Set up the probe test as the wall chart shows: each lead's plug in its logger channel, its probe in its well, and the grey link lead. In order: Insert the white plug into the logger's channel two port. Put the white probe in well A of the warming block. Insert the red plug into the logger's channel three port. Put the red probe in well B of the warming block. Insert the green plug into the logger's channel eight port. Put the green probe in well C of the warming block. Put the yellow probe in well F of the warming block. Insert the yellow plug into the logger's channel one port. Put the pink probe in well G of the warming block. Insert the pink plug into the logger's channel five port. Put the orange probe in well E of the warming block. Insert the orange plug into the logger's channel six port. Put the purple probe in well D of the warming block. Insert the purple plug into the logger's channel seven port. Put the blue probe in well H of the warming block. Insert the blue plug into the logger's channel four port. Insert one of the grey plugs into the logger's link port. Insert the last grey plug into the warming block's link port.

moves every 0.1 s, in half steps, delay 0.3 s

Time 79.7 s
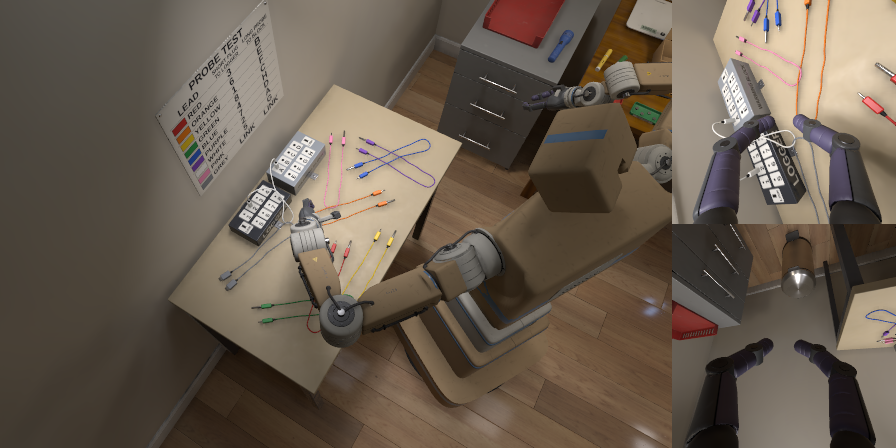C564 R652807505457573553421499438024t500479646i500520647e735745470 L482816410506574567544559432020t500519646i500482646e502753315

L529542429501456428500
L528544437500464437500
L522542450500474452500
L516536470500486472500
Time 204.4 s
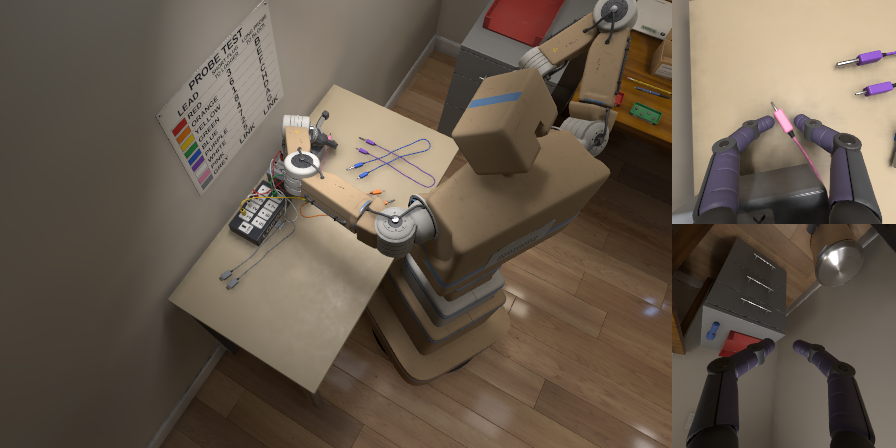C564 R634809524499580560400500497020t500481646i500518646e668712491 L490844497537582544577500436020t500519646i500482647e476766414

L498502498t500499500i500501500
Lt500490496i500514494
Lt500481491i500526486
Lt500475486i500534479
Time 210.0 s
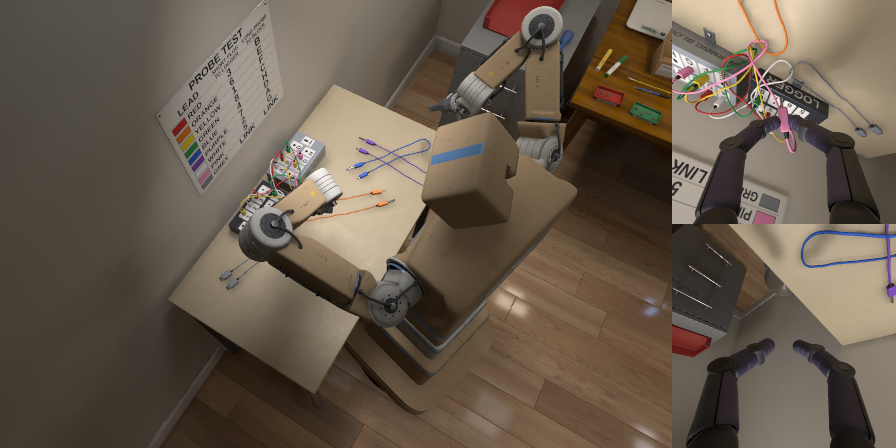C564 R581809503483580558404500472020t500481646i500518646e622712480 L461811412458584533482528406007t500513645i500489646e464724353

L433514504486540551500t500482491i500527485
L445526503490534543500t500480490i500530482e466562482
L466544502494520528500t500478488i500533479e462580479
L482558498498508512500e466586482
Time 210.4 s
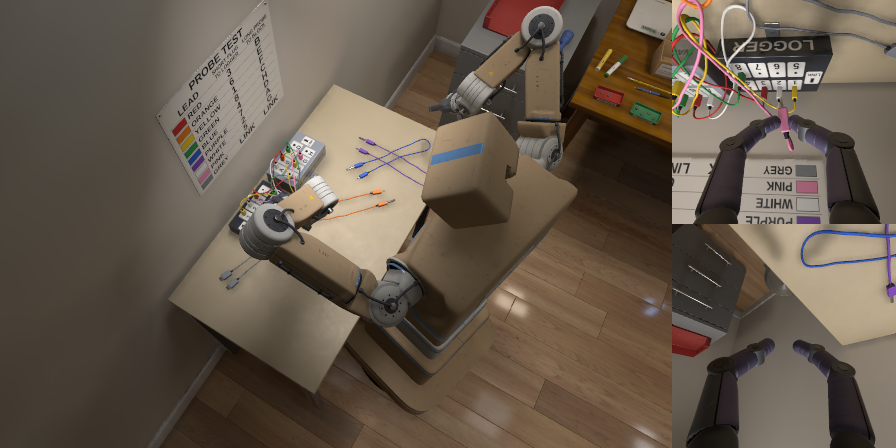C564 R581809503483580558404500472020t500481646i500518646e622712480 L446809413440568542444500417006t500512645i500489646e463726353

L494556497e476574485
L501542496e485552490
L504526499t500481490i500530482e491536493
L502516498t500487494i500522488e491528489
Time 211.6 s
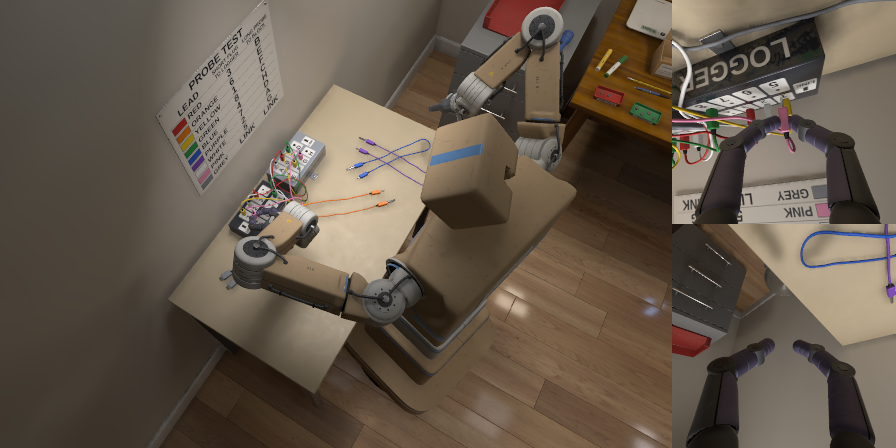C564 R581809503483580558404500472020t500481646i500518646e623713479 L437826414434557549432483428007t500513645i500489646e454750347

L503504494t500489495i500517492
L502502496t500486494i500520490
L504504499502502500500t500490496i500515493
L504506501e498512488
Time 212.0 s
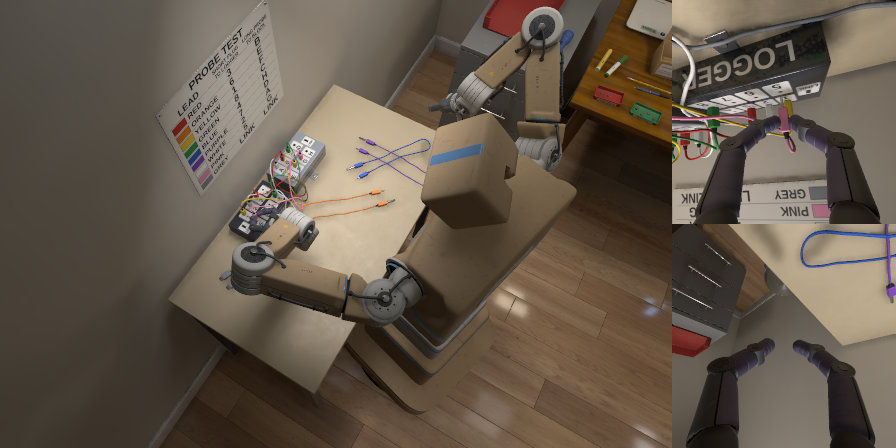C564 R580809503483580558404500472020t500481646i500518646e623713479 L437827414435555552432489427007t500513645i500489646e453752344

L502508498e498514488
L502510498e497516492
L502506498
Lt500489495i500517492
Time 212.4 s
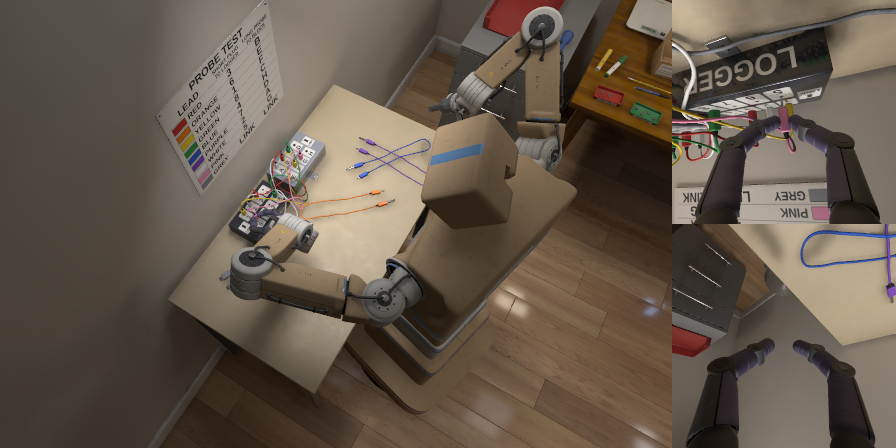C564 R580809503483580558404500472020t500481646i500518646e623712479 L437828414435554553432489428007t500513645i500489646e452753342

Lt500486494i500520490
Lt500484492i500524487
L502500498t500481490i500529483
L502506498t500478489i500531481
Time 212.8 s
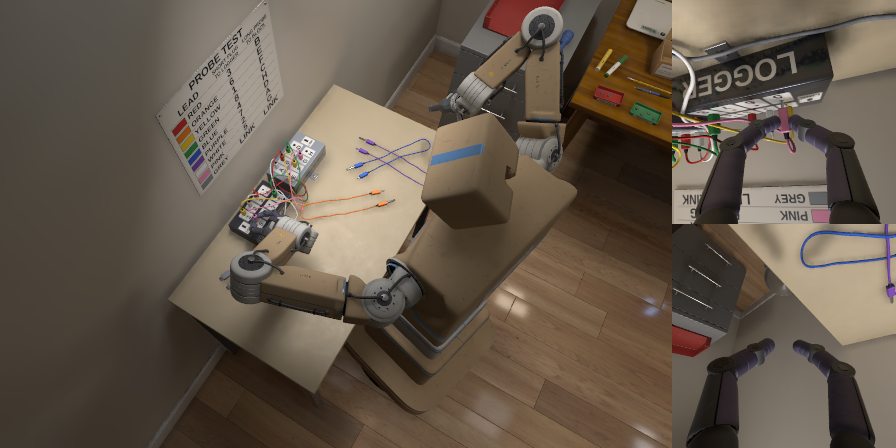C564 R581809503483580558404500472020t500481646i500518646e622712480 L437829414435554553432489428007t500513645i500489646e452755340

L502510498t500478488i500533479
L500514498
L500516498e500512498
L502518498e499518496
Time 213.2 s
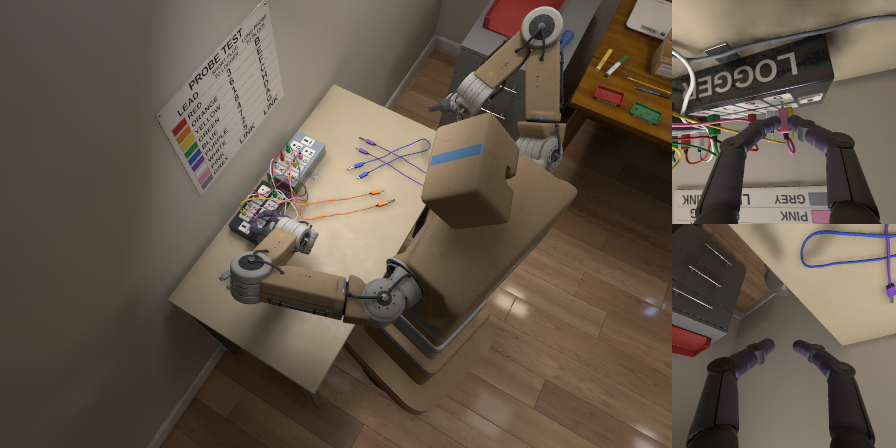C564 R581809503483580558404500472020t500481646i500518646e622712480 L437830414435554553432490428006t500512645i500490645e452755340

L502520496498500498500e500516498
L500516498
hold
hold
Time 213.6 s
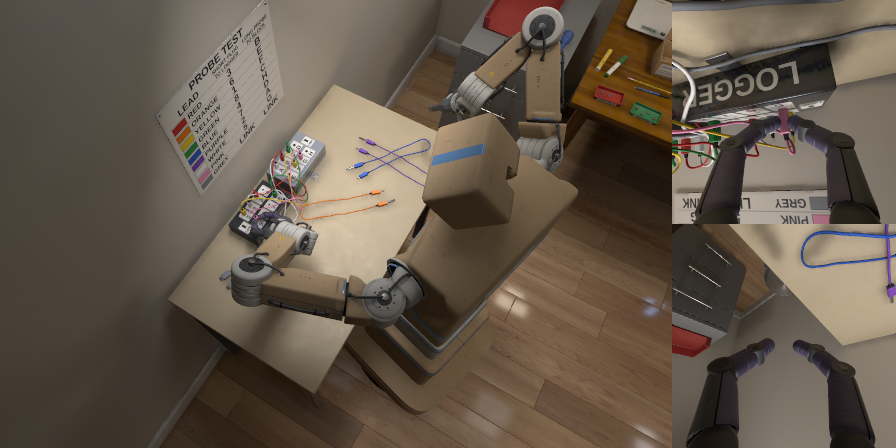C564 R581809503483580558404500472020t500481646i500518646e622713480 L437832414435554553432490427005t500512645i500490645e451758339

hold
L502504498t500488495i500517492
L502498500500500500500t500499500i500501500
L502498500t500502500i500498500
L504496499t500503500i500497500
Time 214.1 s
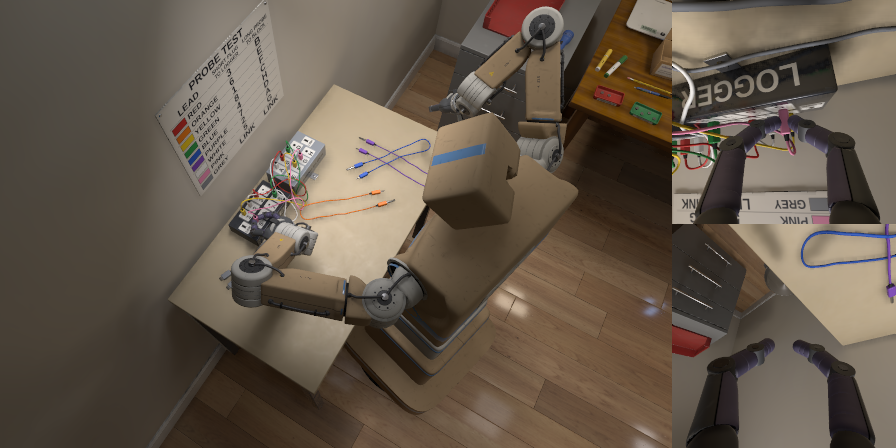C564 R581809503483580558404500472020t500481646i500518646e622713480 L437832414435554553432490427005t500512645i500490645e451758339

L515484492
L525470481
L527466479
L525470481i500498501e502520512
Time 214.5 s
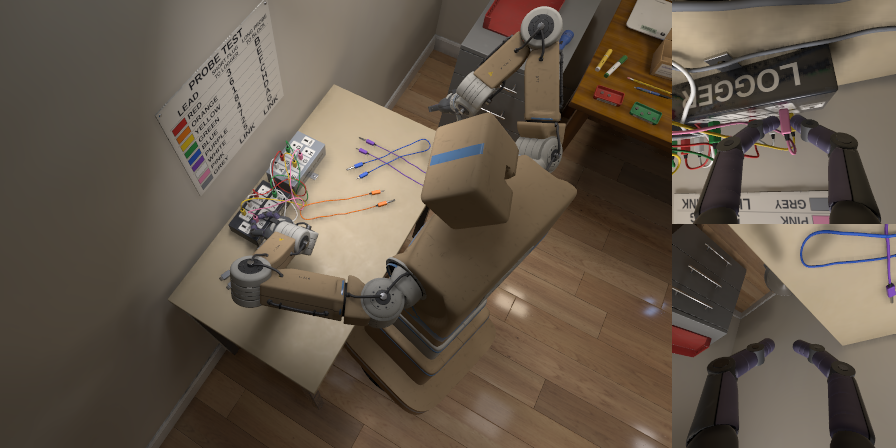C564 R580809503483580558404500472020t500481646i500518646e622712480 L438832414435554553432490427012t500516645i500487645e451758339

L524474485500500500500t500501500i500497501e507498541
L528476487t500502501i500496501e516458581
Re500502502 L528474489500500500500e539396620
L518468484e562370631
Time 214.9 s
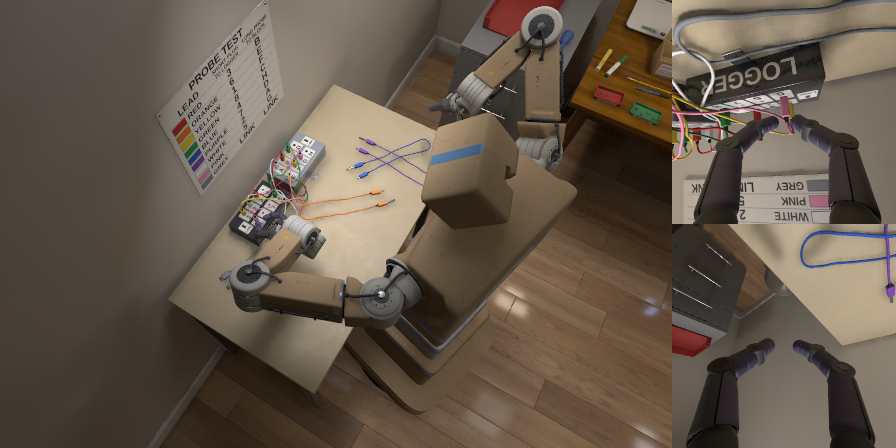C564 R580809503483580558404500472020t500481646i500518646e622712480 L443826410435554554432490428014t500516645i500486646e451762337

L519466478t500501500e592382631
L533456478498494500500e622396632
L543450481496492498500e626414603
L554452491497484492500
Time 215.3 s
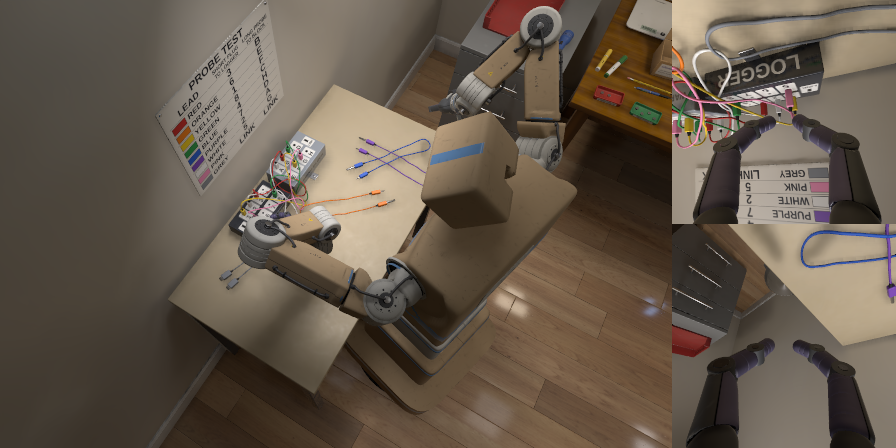C564 R581809503483580558404500472020t500481646i500518646e622712480 L448821407436554555430491429019t500518646i500483646e458745357

L561458500496474481500
L563466508496470471500
L567470515496468465500
L570474521495466459500
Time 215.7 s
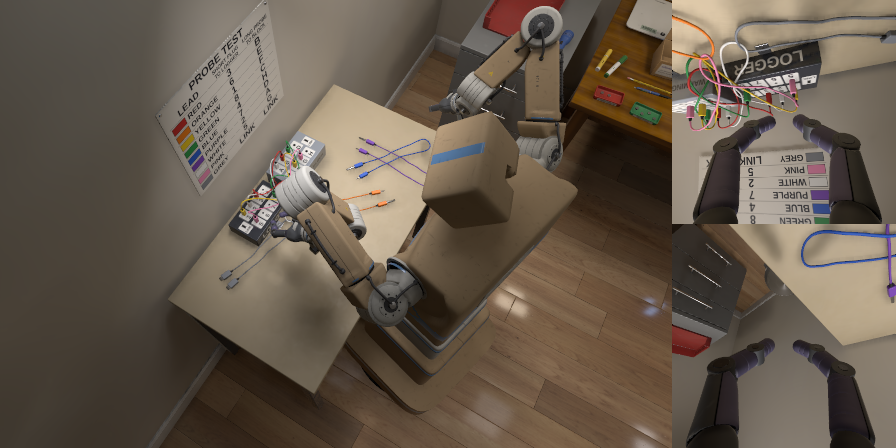C564 R581809503483580558404500472020t500481646i500518646e622712480 L458812405436558550435494424019t500519646i500482646e481727377

L572478523492466453500
L577484528491466444500
L581490532490464436500
L586498537489462426500e466516482
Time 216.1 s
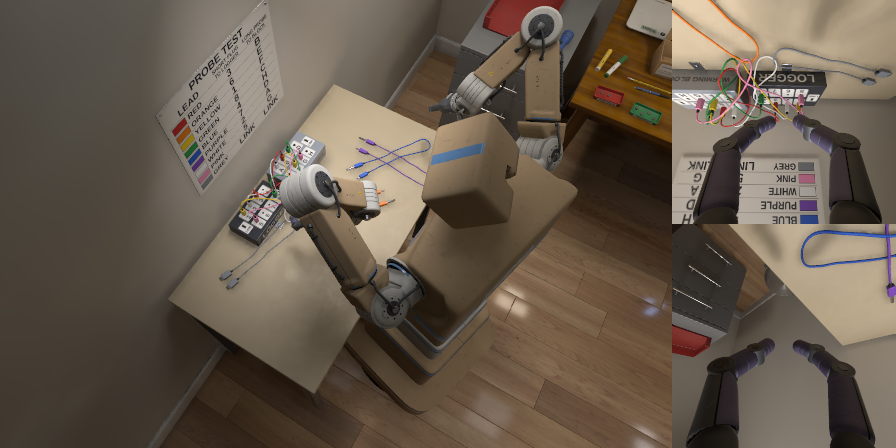C564 R581809503483580558404500472020t500481646i500518646e622712480 L474807409445578531458506409020t500519646i500482646e485712368

L586506539490462420500
L585518541492466416500
L584530541495468415500
L580542538497472413500
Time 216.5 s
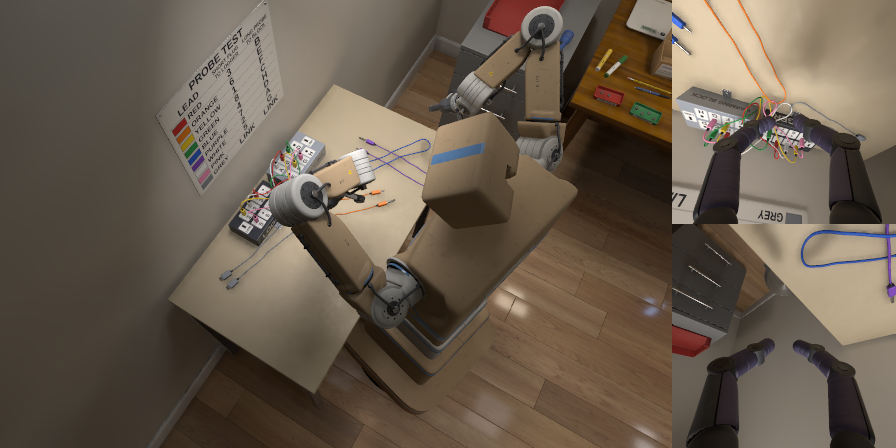C564 R581809503483580558404500472020t500481646i500518646e622712480 L490807415477596516485512402020t500519646i500482646e481712365

L580552536501472411500
L574560536505474416500
L568566533508478422500
L557564525510482437500e478632483
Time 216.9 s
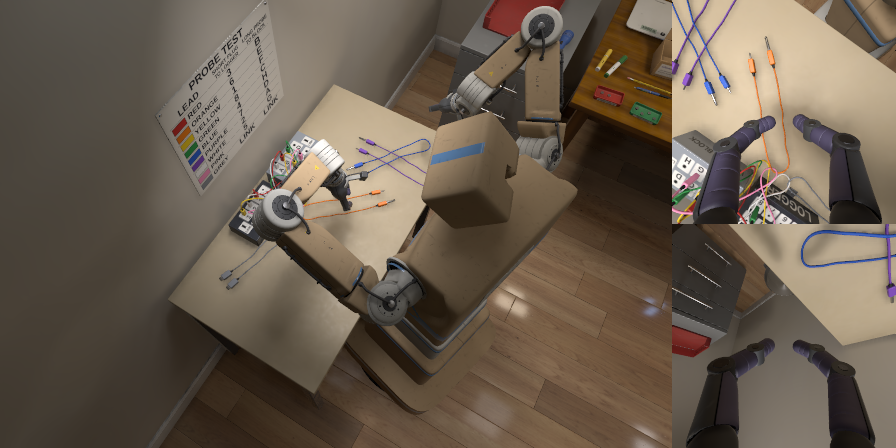C564 R581809503483580558404500472020t500481646i500518646e622712480 L509815424534593512513508401020t500519646i500482646e469729365

L542556517510486455500e494600487
L529544510507492475500
L517532506
L508514503
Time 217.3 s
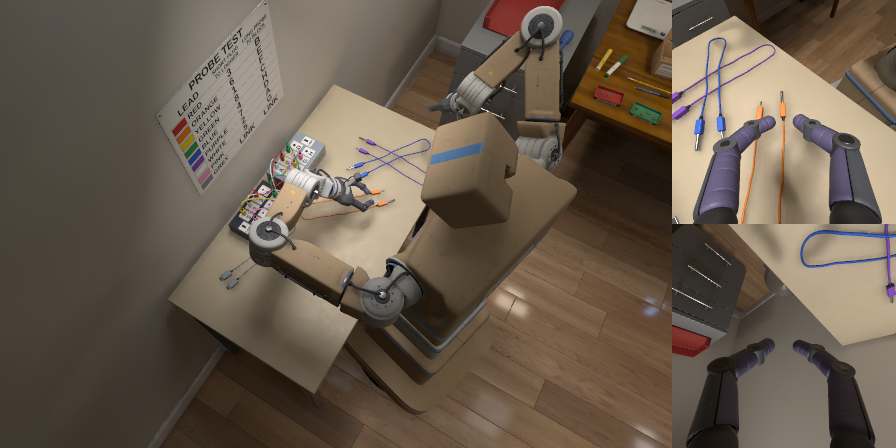C564 R580809503483580558404500472020t500481646i500518646e622712480 L523827431571566522530500404020t500519646i500482646e460757362

hold
hold
hold
hold
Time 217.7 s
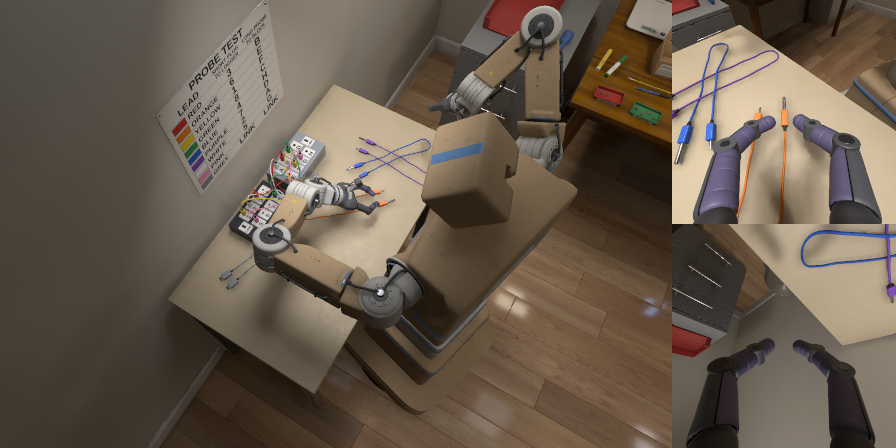C564 R581809503483580558404500472020t500481646i500518646e622712480 L526833432575561525532500405020t500519646i500482646e461766362

L501498496
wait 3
L506510501t500502500i500498500
L516522504
L526532505
L527536507
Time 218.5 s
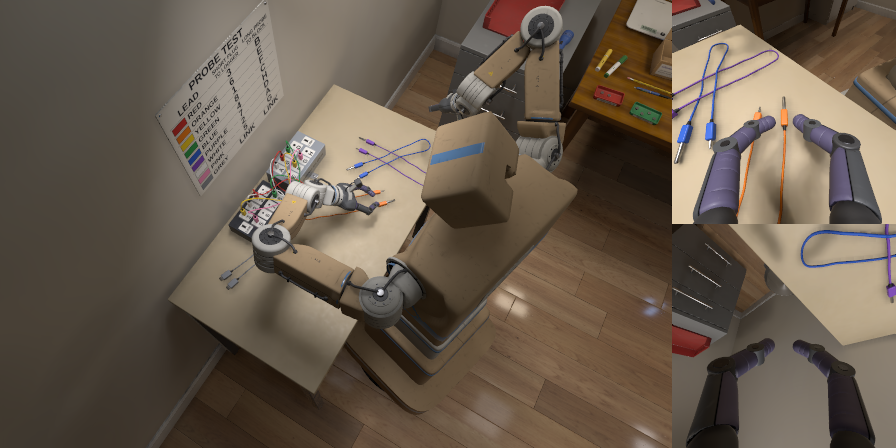C564 R581809503483580558404500472020t500481646i500518646e622712480 L526833432575561525532500405020t500519646i500482646e461766362

L522534505
L510532501500500500500
L502524496
L501514496
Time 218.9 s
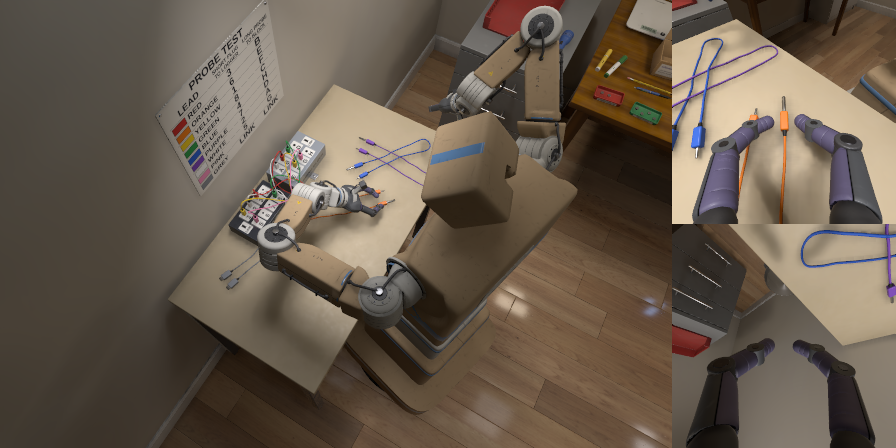C564 R581809503483580558404500472020t500481646i500518646e622712480 L530839433576560525532500405023t500521646i500481646e463771365

hold
hold
Lt500496500i500504500
hold
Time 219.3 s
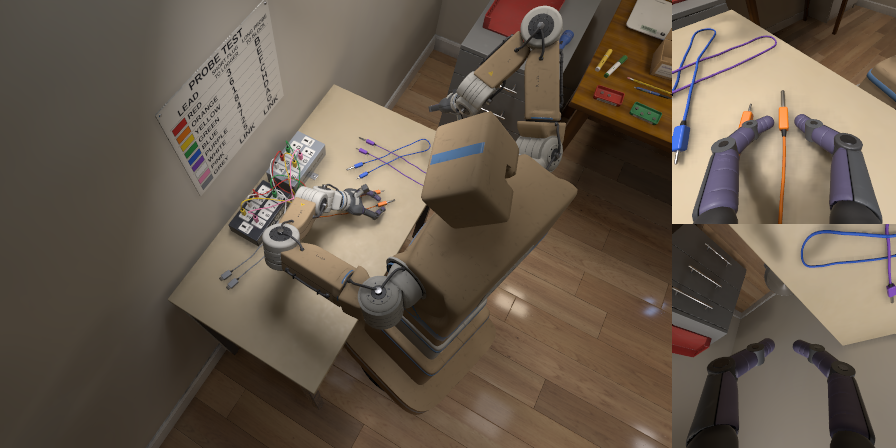C564 R581809503483580558404500472020t500481646i500518646e622712480 L532845434576560525531500405023t500521646i500481646e465775366

Lt500495500i500504500
Lt500495500i500504500
Lt500495500i500504500
Lt500495500i500504500
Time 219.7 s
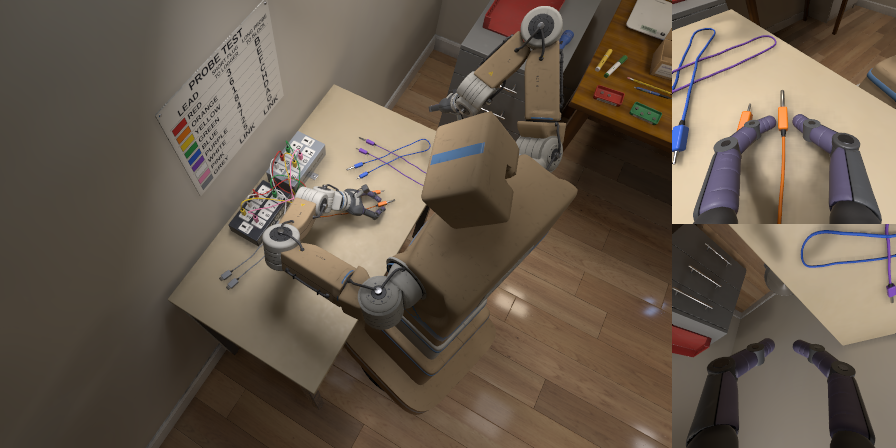C564 R581809503483580558404500472020t500481646i500518646e622712480 L532845434576560525531500405018t500518646i500484646e465775366

Lt500495500i500504500
Lt500499499i500501499
L500500500t500490495i500515493
Lt500481490i500527485
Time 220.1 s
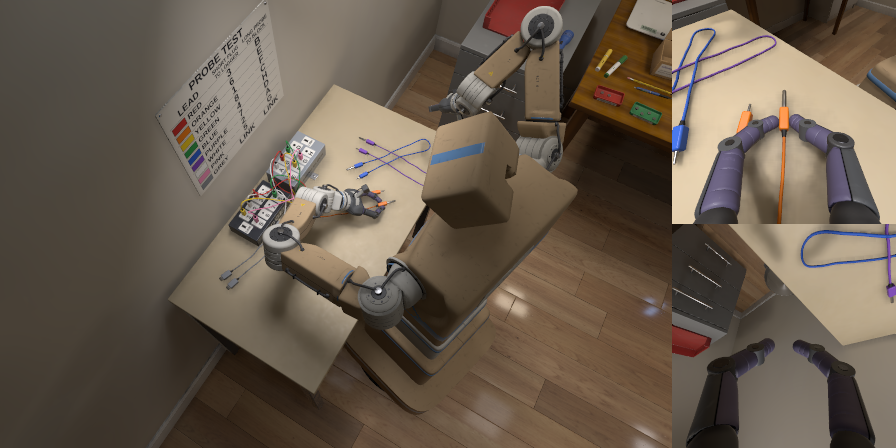C564 R581809503483580558404500472020t500481646i500518646e622712480 L532845434576560525531500405010t500514647i500487647e465775366

Lt500475486i500534479
Lt500476487i500533480
hold
hold
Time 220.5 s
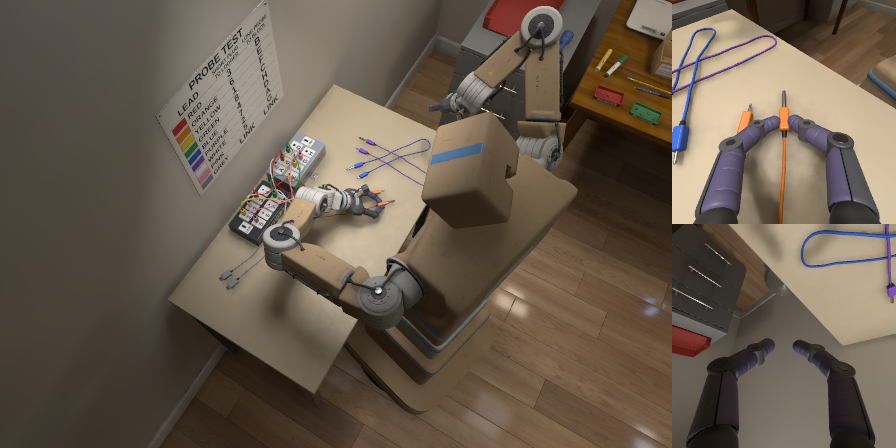C564 R581809503483580558404500472020t500481646i500518646e622712480 L532845434576560525531500405006t500512645i500489645e465775367

L500478498
L498454498502500502500
L489420495508504515500t500482491i500526486e479434489
L475396493518506535500t500487494i500520490e475398487
L459390493527512554500t500489495i500517492e484372486
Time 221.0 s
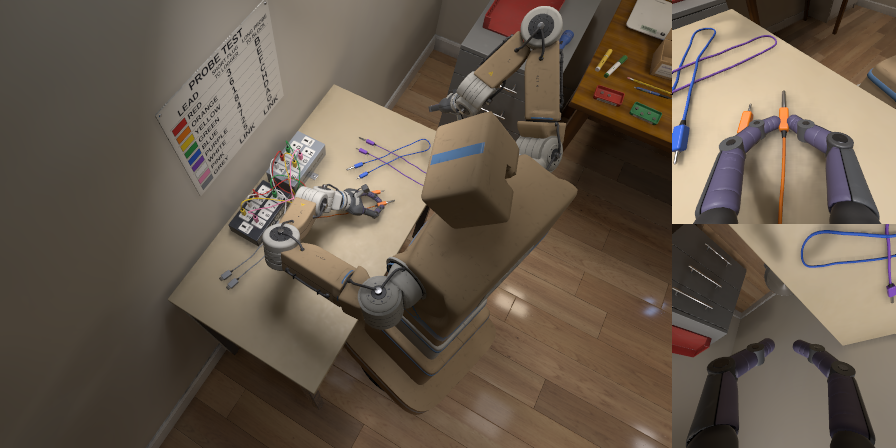C564 R581809503483580558404500472020t500481646i500518646e622712480 L532844434576560525532500405005t500511645i500489645e465774366

L444400497532518569500t500486494i500520490
L425412505530524578500t500483492i500524488
L414424513524528580500t500481490i500527485
L402436522518530577500t500479489i500530483
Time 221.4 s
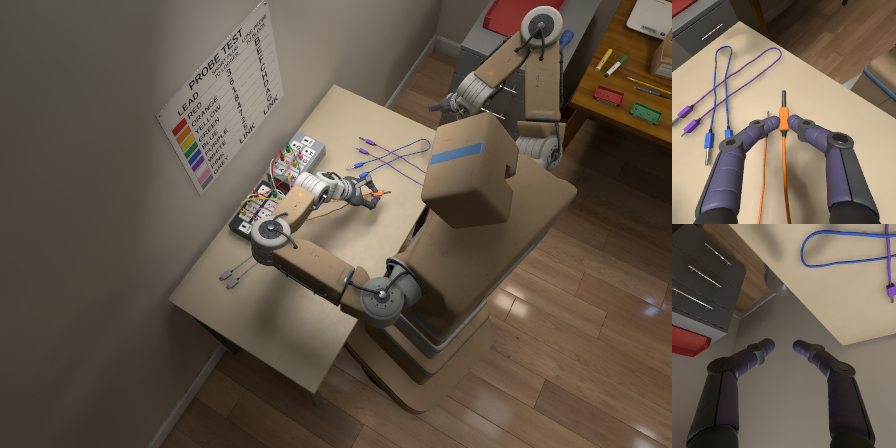C564 R581809503483580558404500472020t500481646i500518646e622712480 L526826433562573530526518405006t500512645i500489645e461755363

L397446529513530574500t500477487i500533480e553412515
L397456533508528567500e554432521
L393462537504528567500e551450525
L391474536500526564500e548470532
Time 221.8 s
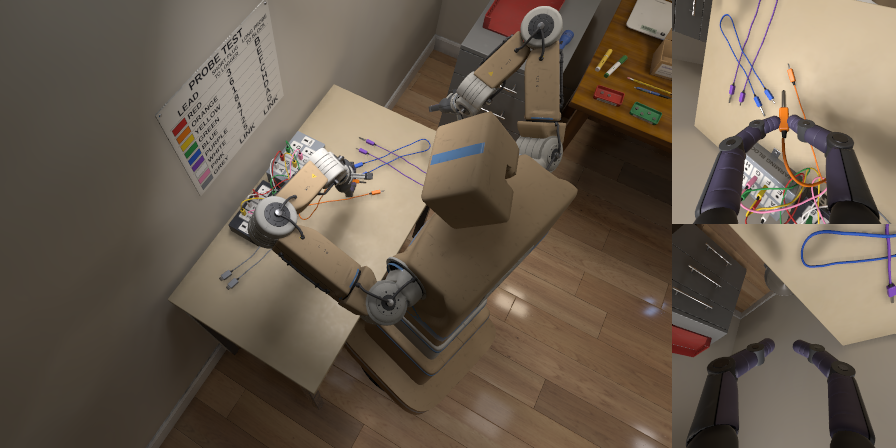C564 R581809503483580558404500472020t500481646i500518646e622712480 L507810437522589539490542410006t500511645i500489645e466731363

L388482540498526564500e546486538
L390492542494526564500e547500546
L398508539492524562500e534522551
L428534527494518544500e507548543
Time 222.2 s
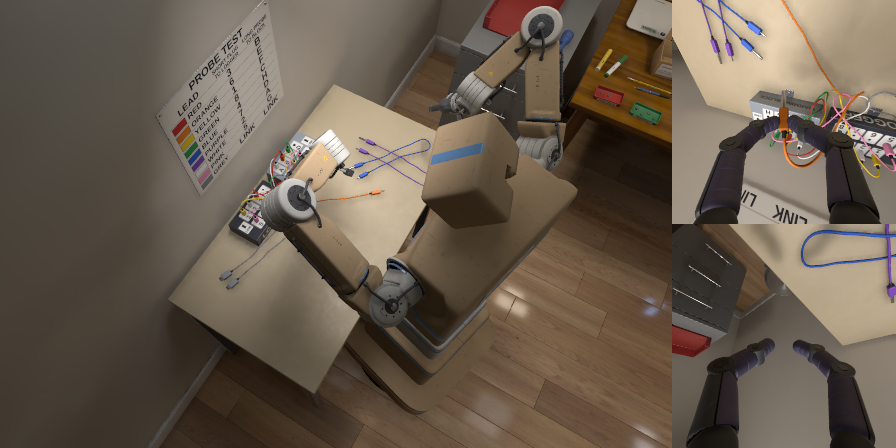C564 R581809503483580558404500472020t500481646i500518646e622712480 L484803444488590541454532417005t500511645i500489645e476719367

L456556513497510526500e486566532
L482558502
L494548497499500504500
L500532498t500479490i500530483
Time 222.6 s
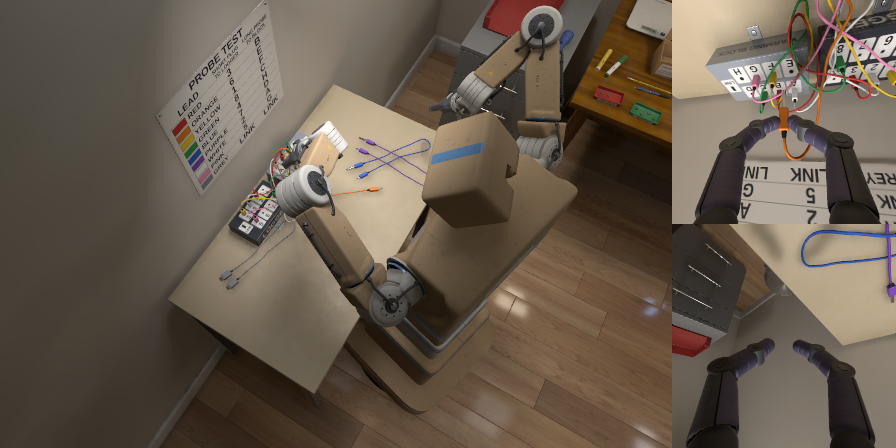C564 R581809503483580558404500472020t500481646i500518646e622712480 L464805453460582542433505426005t500511645i500489645e482723375

L502520498t500485493i500522489e493526507
L501510496t500490496i500515494e490524503
L499504496e492518501
hold
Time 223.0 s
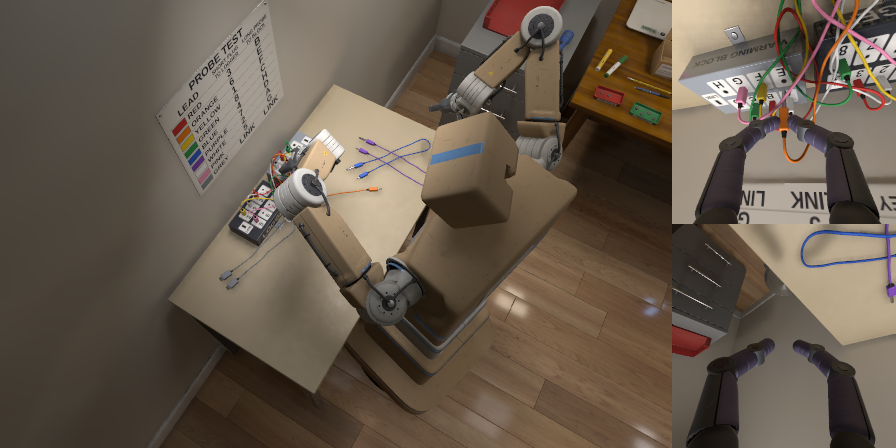C564 R581809503483580558404500472020t500481646i500518646e622712480 L461815454457580542432502427005t500511645i500489645e480731378

hold
hold
L501502496502502502500
L501506496504502502500
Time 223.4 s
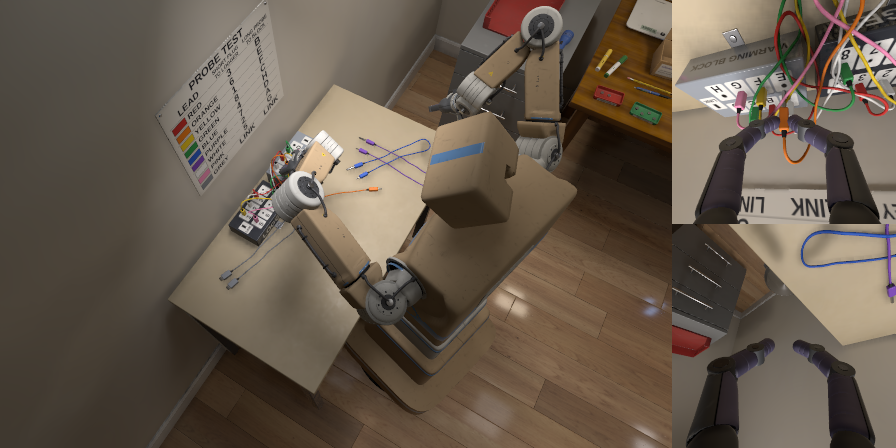C564 R581809503483580558404500472020t500481646i500518646e622712480 L461817454457580542432502427007t500512646i500489646e478734378

L501510496
L501510496
L500514498
L500516498
L501510496
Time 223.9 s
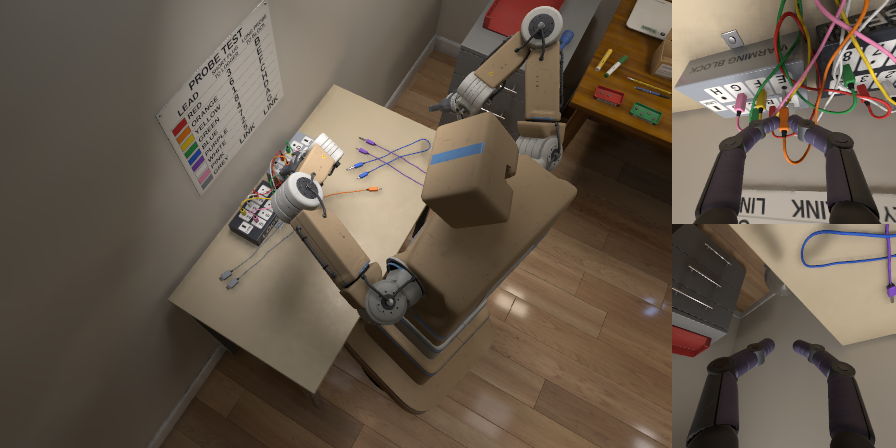C564 R581809503483580558404500472020t500481646i500518646e622712480 L461819454457579543431502427007t500512646i500489646e478735378

hold
hold
hold
hold
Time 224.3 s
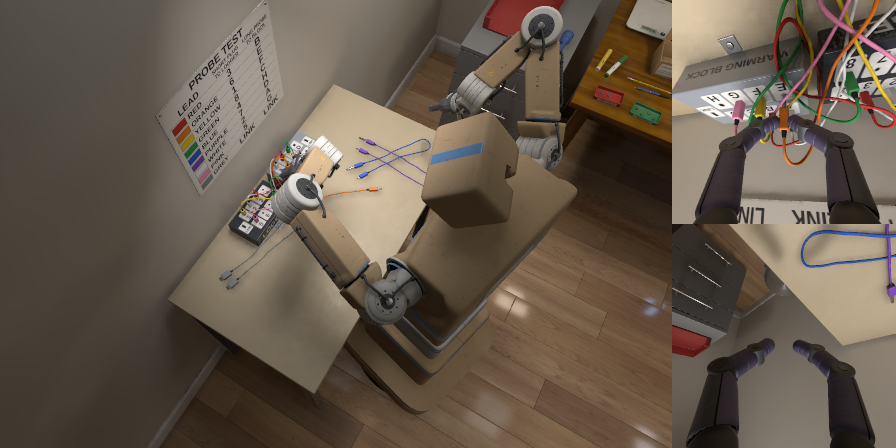C564 R581809503483580558404500472020t500481646i500518646e622712480 L461821454457579543431502427007t500512646i500489646e477737379

L506496499497500510500
L510496501494500519500
L514494502493500523500t500488495i500518492
L512496502495500520500
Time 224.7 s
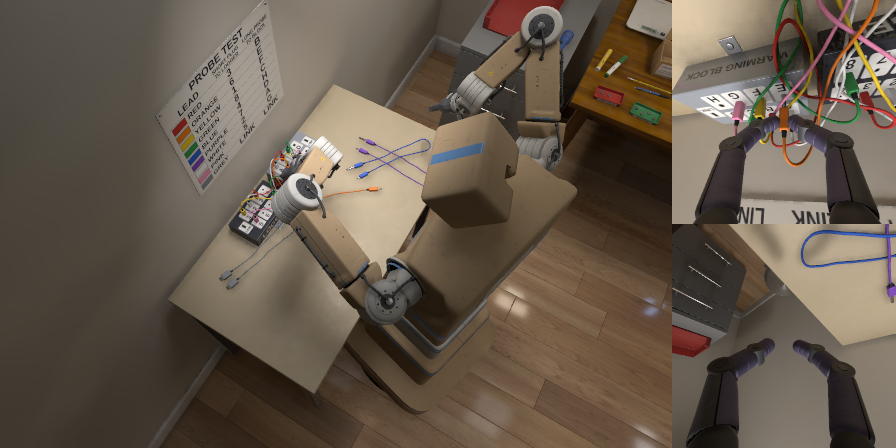C564 R581809503483580558404500472020t500481646i500518646e622712480 L461821454456579543431501427007t500512646i500489646e477737379

L506498499e514520518
L499500496500498500500t500489495i500516493e490516497
L491502493504498486500
L489500493506500481500
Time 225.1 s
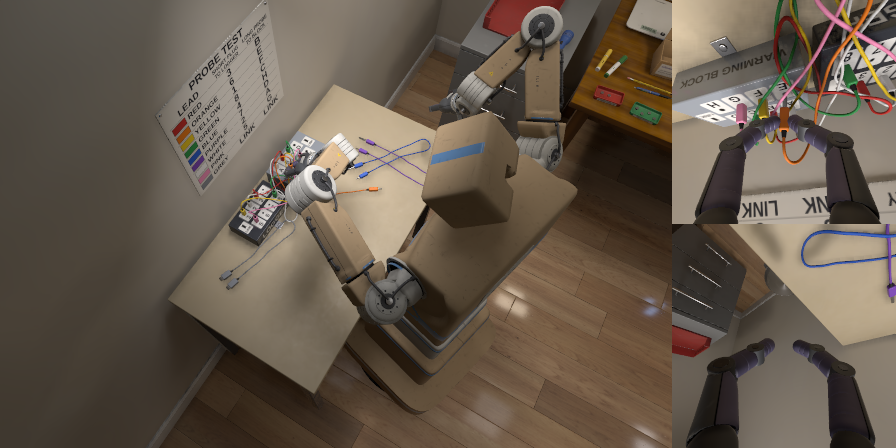C564 R581809503483580558404500472020t500481646i500518646e622712480 L463821455445573540432488428006t500512646i500489646e485738385

L491498493506502481500
L493496495506500485500
L495496495503500490500
hold
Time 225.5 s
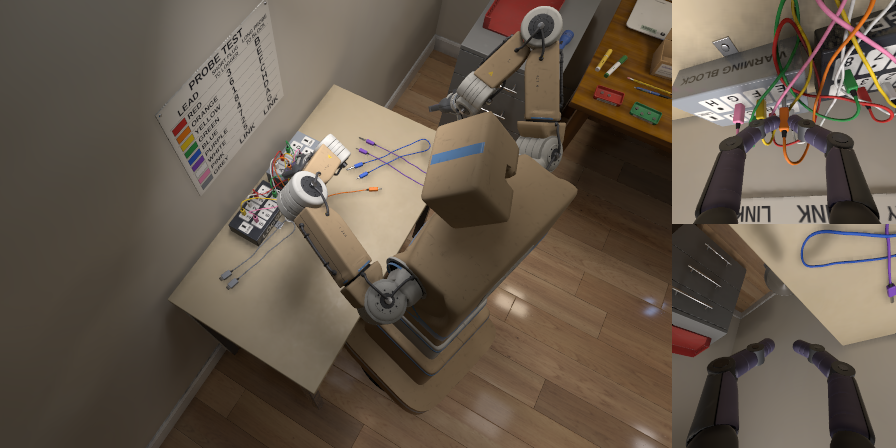C564 R581809503483580558404500472020t500481646i500518646e622712480 L462822454452577542431497427007t500512646i500489646e480740382

L500498498
hold
hold
hold
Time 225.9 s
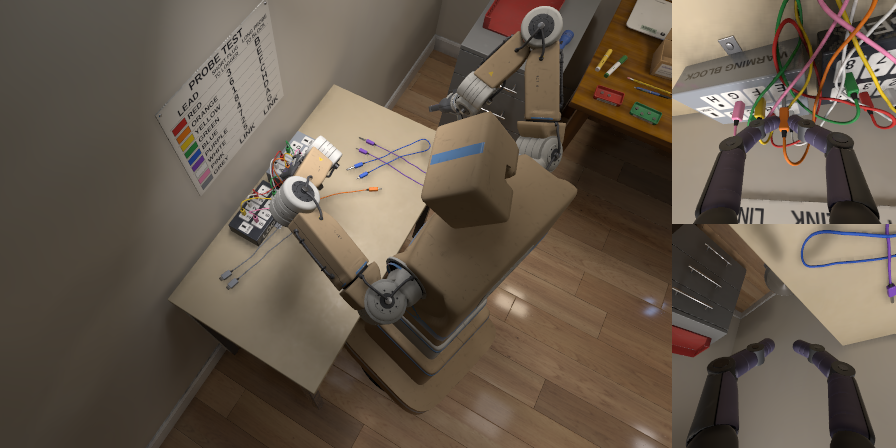C564 R581809503483580558404500472020t500481646i500518646e622712480 L461821454457579543431502427007t500512646i500489646e476739378

hold
hold
L499498494
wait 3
L499498496500516500500
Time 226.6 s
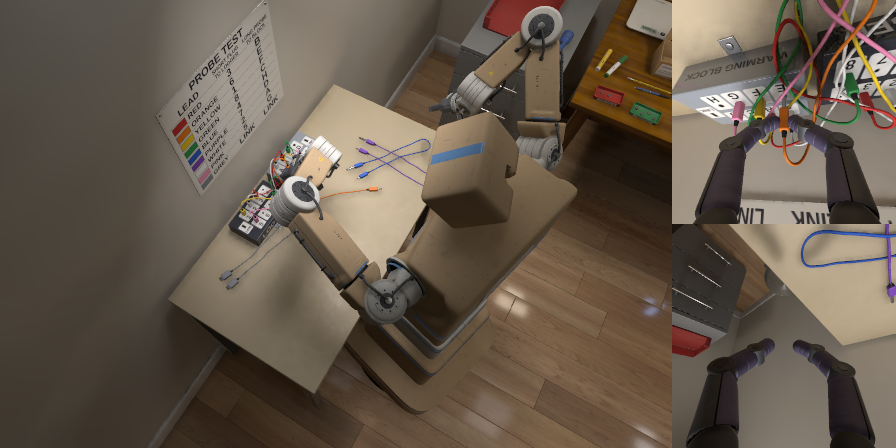C564 R581809503483580558404500472020t500481646i500518646e622712480 L461822454457579543431502427007t500512646i500489646e476739378

L499500496500530500500
L497500494500538500500t500487495i500518492
L497502494500538500500t500485493i500521489
L497504496502534500500t500483492i500525487
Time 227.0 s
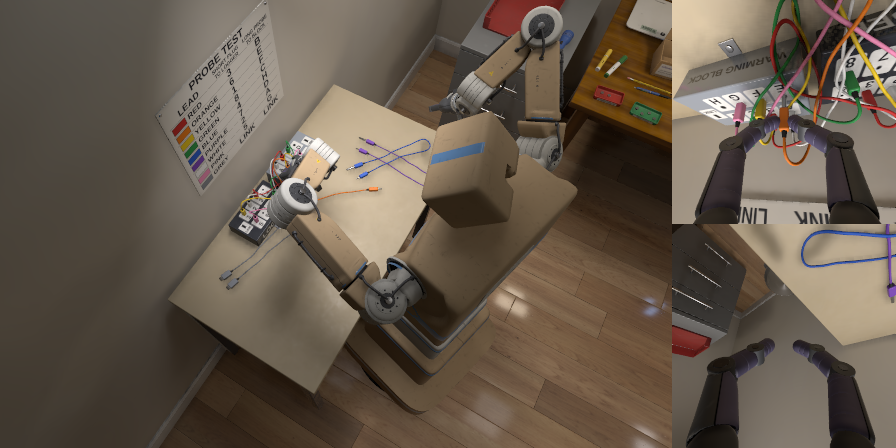C564 R581809503483580558404500472020t500481646i500518646e622712480 L461822454460579546426502433007t500512646i500489646e475739377

L497504496502530500500t500480490i500528484
L499504496500518500500t500478488i500531482
Lt500476487i500534479
Lt500478489i500531482
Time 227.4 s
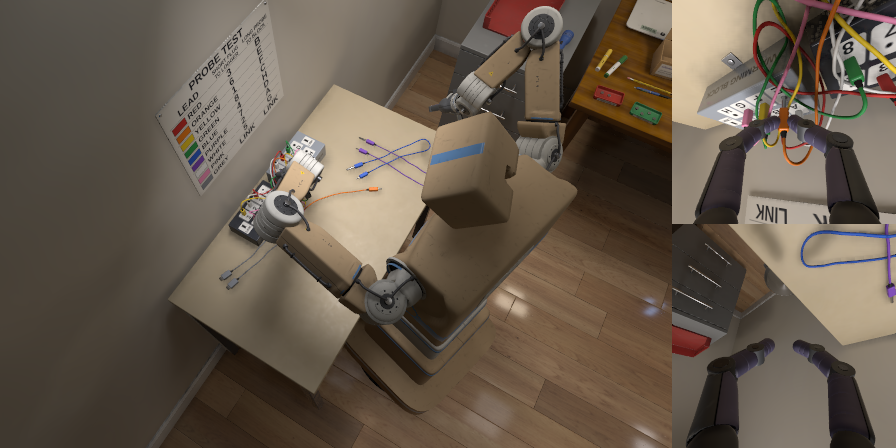C564 R581809503483580558404500472020t500481646i500518646e622712480 L460822453472579555411502453006t500511645i500489646e467739369

Lt500485493i500523489
Lt500490495i500516493
L500502498
L500508498
L500510498
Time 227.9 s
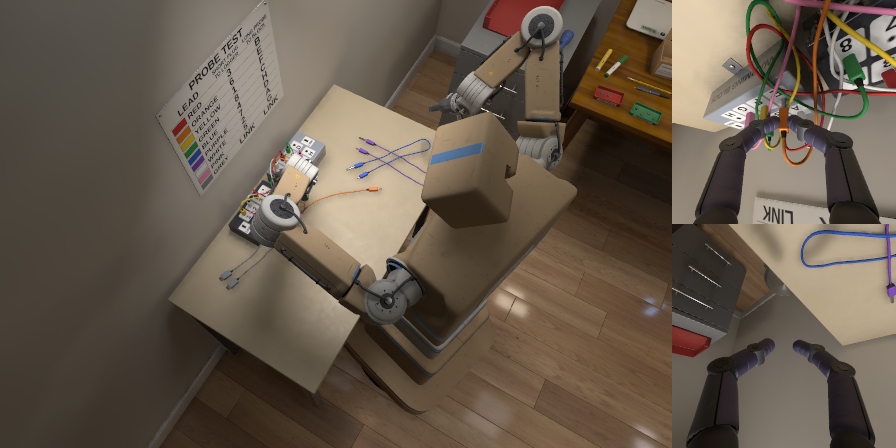C564 R581809503483580558404500472020t500481646i500518646e622712480 L460823453475579556409501458006t500511645i500489646e466740367

L501510496t500487495i500518492e502504502
L501512496t500485493i500521489e503506506
L501516496t500483492i500525487e503510508
L501518496t500480490i500528485
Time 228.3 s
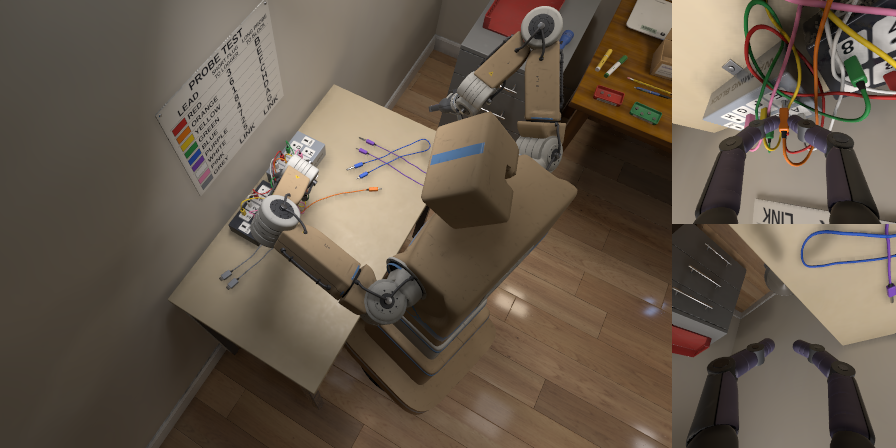C564 R581809503483580558404500472020t500481646i500518646e622712480 L460824453475579557409502458006t500512645i500489646e465741367

L500516498t500478488i500531482
L501514496t500476487i500534479
L501512496
hold
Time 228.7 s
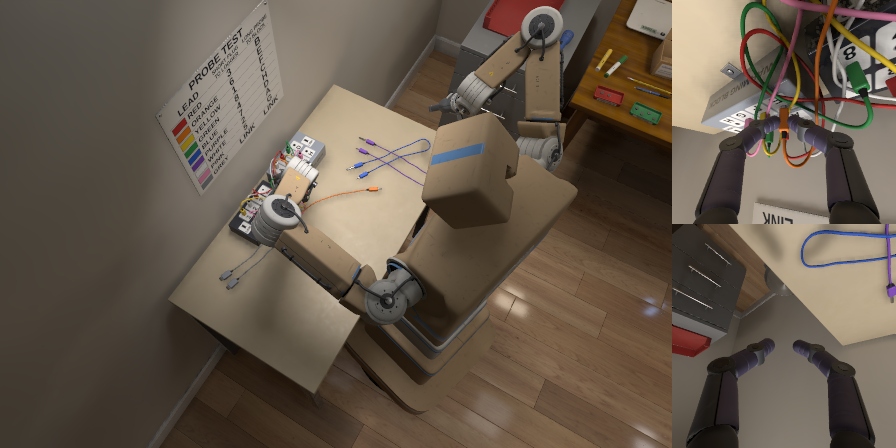C564 R581809503483580558404500472020t500481646i500518646e622712480 L460826453475579557409502458006t500511645i500489645e466741368

hold
L501504496i500533480
L500498498500500500500t500484492i500525487
L500498498t500497498i500508497
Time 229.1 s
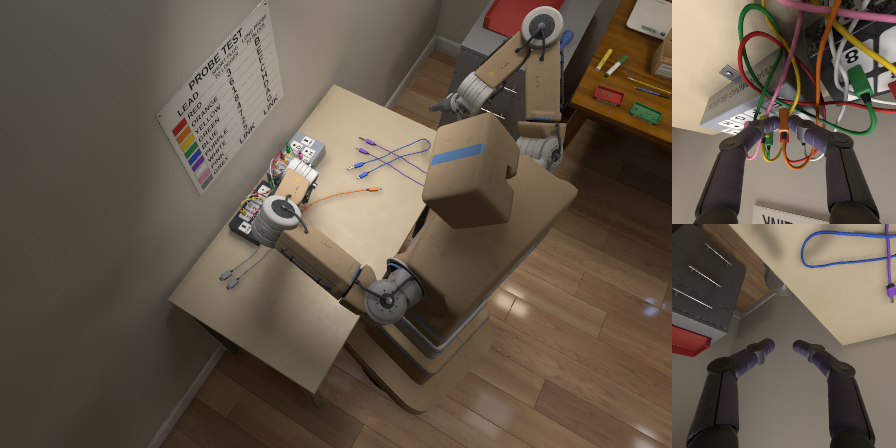C564 R581809503483580558404500472020t500481646i500518646e622712480 L460827453475578557409502458005t500511645i500489645e466742368

L502496496t500506501i500495501
L506484485t500507501i500492501
L512468467t500507501i500492501
L523444444t500503501
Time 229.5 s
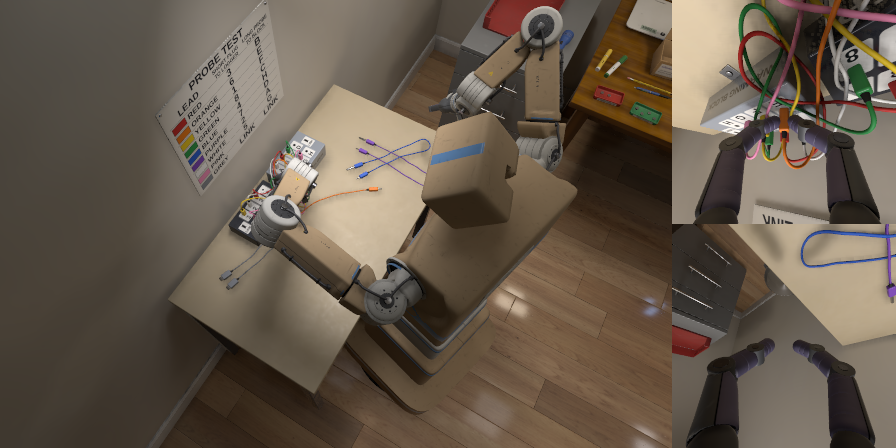C564 R581809503483580558404500472020t500481646i500518646e622712480 L460827453475578557409502458007t500513645i500489646e466742368

L535426430500498498500i500499500e492438451
L555430434498492486500t500499500e501440460
L573444447496484471500e507454475
L580474472490470450500e510480499
